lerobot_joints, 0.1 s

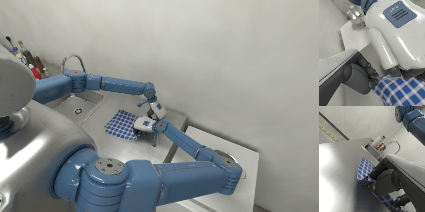R joints 54 44 -90 100 109 -24 -70, 588 -12 120, 12 33 -93, -4 94 33, 0, tips 22 52 177, 34 71 178, 10 73 179, -14 61 79, -31 60 72. L joints 67 14 -91 70 82 -61 -35, 725 -53 122, -1 31 -95, 0 95 31, 0, tips 24 -47 175, 34 -65 176, 5 -62 175, -14 -61 80, -31 -60 72. Torso joints 641. Camera -10 -437 1149, 63 29 -72, 45 -89 3
{"right_j1.pos": 53.8, "right_j2.pos": 43.6, "right_j3.pos": -90.3, "right_j4.pos": 100.3, "right_j5.pos": 109.0, "right_j6.pos": -24.5, "right_j7.pos": -69.9, "right_grip.pos": 0, "right_thumb_x.pos": 21.7, "right_thumb_y.pos": 51.8, "right_thumb_z.pos": 177.3, "right_index_x.pos": 34.2, "right_index_y.pos": 71.3, "right_index_z.pos": 178.4, "right_middle_x.pos": 10.1, "right_middle_y.pos": 72.7, "right_middle_z.pos": 178.5, "right_ring_x.pos": -14.2, "right_ring_y.pos": 60.9, "right_ring_z.pos": 79.2, "right_little_x.pos": -31.2, "right_little_y.pos": 59.5, "right_little_z.pos": 72.0, "left_j1.pos": 66.9, "left_j2.pos": 13.7, "left_j3.pos": -90.5, "left_j4.pos": 70.1, "left_j5.pos": 81.6, "left_j6.pos": -61.4, "left_j7.pos": -34.7, "left_grip.pos": 0, "left_thumb_x.pos": 24.4, "left_thumb_y.pos": -47.2, "left_thumb_z.pos": 174.9, "left_index_x.pos": 34.4, "left_index_y.pos": -65.3, "left_index_z.pos": 176.3, "left_middle_x.pos": 4.6, "left_middle_y.pos": -62.4, "left_middle_z.pos": 174.6, "left_ring_x.pos": -14.2, "left_ring_y.pos": -61.2, "left_ring_z.pos": 79.5, "left_little_x.pos": -31.2, "left_little_y.pos": -59.7, "left_little_z.pos": 72.3, "t1.pos": 640.8}

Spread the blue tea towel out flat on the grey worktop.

{"right_j1.pos": 45.7, "right_j2.pos": 45.2, "right_j3.pos": -81.5, "right_j4.pos": 97.2, "right_j5.pos": 119.5, "right_j6.pos": -29.0, "right_j7.pos": -85.3, "right_grip.pos": 0, "right_thumb_x.pos": 25.5, "right_thumb_y.pos": 88.9, "right_thumb_z.pos": 161.6, "right_index_x.pos": 28.6, "right_index_y.pos": 53.4, "right_index_z.pos": 170.6, "right_middle_x.pos": 7.4, "right_middle_y.pos": 55.1, "right_middle_z.pos": 168.5, "right_ring_x.pos": -14.4, "right_ring_y.pos": 61.0, "right_ring_z.pos": 79.1, "right_little_x.pos": -30.4, "right_little_y.pos": 58.9, "right_little_z.pos": 72.8, "left_j1.pos": 67.5, "left_j2.pos": 8.6, "left_j3.pos": -93.0, "left_j4.pos": 65.7, "left_j5.pos": 79.3, "left_j6.pos": -63.3, "left_j7.pos": -32.7, "left_grip.pos": 0, "left_thumb_x.pos": 25.1, "left_thumb_y.pos": -75.1, "left_thumb_z.pos": 164.6, "left_index_x.pos": 28.4, "left_index_y.pos": -53.6, "left_index_z.pos": 171.2, "left_middle_x.pos": 6.7, "left_middle_y.pos": -54.5, "left_middle_z.pos": 169.3, "left_ring_x.pos": -14.4, "left_ring_y.pos": -61.5, "left_ring_z.pos": 79.2, "left_little_x.pos": -30.2, "left_little_y.pos": -59.0, "left_little_z.pos": 72.6, "t1.pos": 640.5}
